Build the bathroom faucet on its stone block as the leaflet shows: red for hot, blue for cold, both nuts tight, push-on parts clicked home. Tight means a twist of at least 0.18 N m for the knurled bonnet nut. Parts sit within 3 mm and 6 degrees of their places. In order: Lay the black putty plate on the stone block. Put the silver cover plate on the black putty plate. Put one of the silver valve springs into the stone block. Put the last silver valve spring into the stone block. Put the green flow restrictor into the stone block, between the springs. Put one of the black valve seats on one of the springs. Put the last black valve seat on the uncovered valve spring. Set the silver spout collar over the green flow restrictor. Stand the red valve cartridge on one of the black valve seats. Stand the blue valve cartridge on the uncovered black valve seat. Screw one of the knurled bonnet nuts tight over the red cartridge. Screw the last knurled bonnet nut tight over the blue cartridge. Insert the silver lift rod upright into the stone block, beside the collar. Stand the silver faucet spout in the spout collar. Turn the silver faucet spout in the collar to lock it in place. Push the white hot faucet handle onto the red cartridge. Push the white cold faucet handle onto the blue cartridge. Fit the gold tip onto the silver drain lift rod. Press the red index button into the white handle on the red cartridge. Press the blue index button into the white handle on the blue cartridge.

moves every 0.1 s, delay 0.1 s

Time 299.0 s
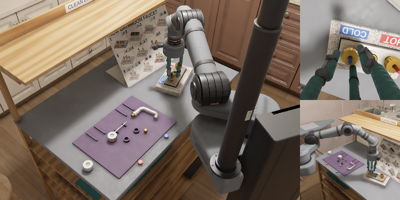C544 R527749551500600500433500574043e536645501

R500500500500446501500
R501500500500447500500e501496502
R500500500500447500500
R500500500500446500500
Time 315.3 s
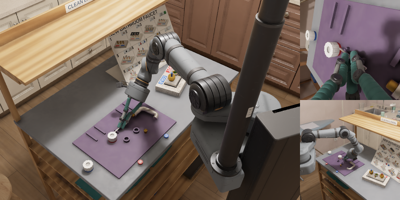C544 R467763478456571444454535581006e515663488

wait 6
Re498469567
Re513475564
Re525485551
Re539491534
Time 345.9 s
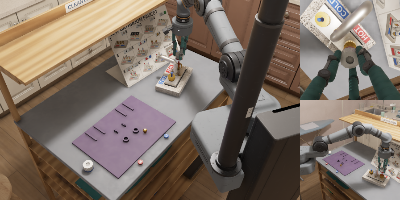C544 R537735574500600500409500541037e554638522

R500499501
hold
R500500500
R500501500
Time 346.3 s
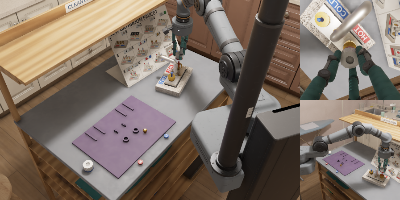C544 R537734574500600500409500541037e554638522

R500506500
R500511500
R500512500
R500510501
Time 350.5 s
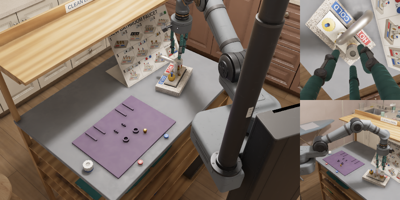C544 R533725567499600501409499541046e552626516

R467471451
R465478449
R464484447
R464488446
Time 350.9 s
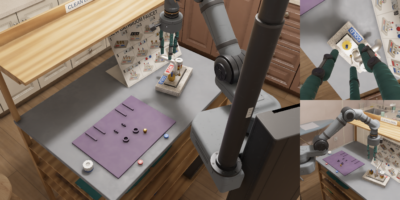C544 R518714546500600501409499541051e544612500

R464491446
R464493447
R464496447
R464498446
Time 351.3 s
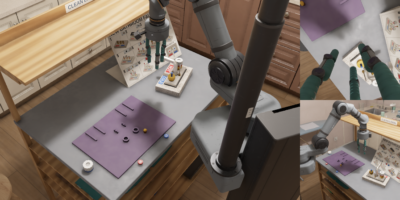C544 R504711525500600501409499541051e537606489

R464500446
R464501447
R464503447
R464505447
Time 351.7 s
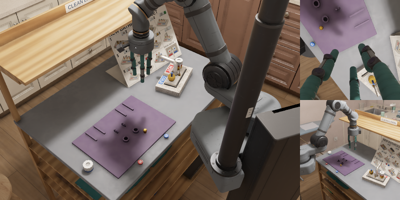C544 R489711502500600501409500541051e528603475

R464507447
R464508447
R464510448
R465512448
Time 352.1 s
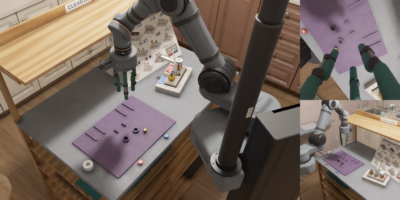C544 R473714479500600500409500541051e517603462

R465514448
R465517449
R466519450
R466522451
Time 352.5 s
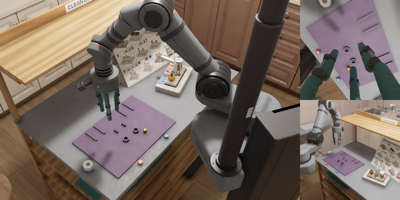C544 R456722454500600500409500541051e500610447

R467526452
R469532454
R471537457
R475541465
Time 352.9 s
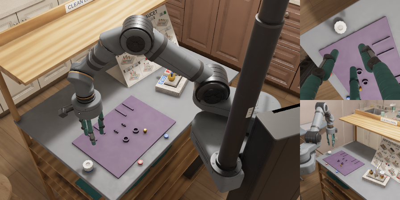C544 R444734436501600500409500541051e490619437

R482542475
R489537486
R495527495
R498516500
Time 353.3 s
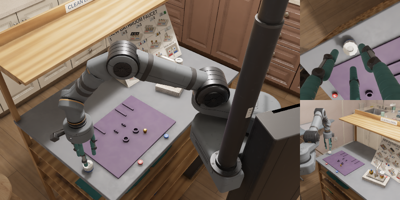C544 R437751426501600500409500541051e479636428

hold
R500501501
hold
hold
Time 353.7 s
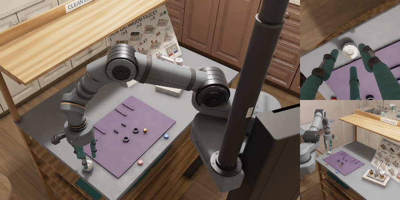C544 R437753426500600500409500541051e479637428

R500506501
R501514501
R501520500
R501523500
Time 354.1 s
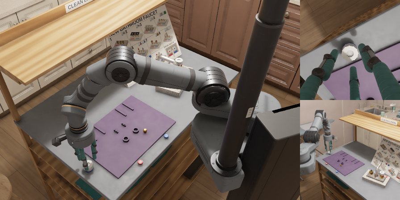C544 R437757426500600500409500541051e478639428

R500518500
R500512500500500500474
R499506500
hold
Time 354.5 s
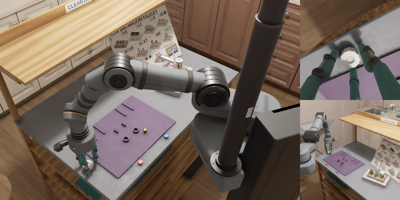C544 R437764426500600500409500541051e476645428

hold
hold
hold
hold
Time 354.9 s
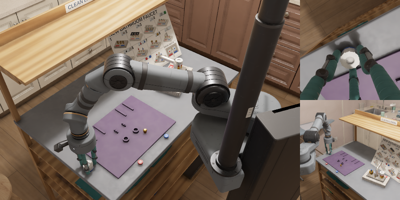C544 R437764426500600500409500541038e476646428

hold
hold
hold
R500492500
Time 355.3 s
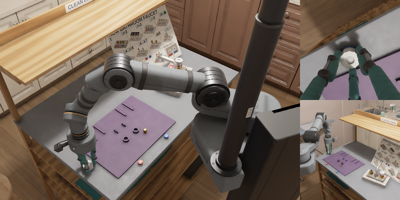C544 R437764426500600500409500541037e476646428

R501483502
R507472509
R514466518
R522465531
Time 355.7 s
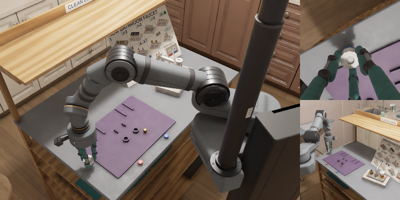C544 R439755429499600500409499541037e478639429

R530469541
R534475547
R536481549
R536484550
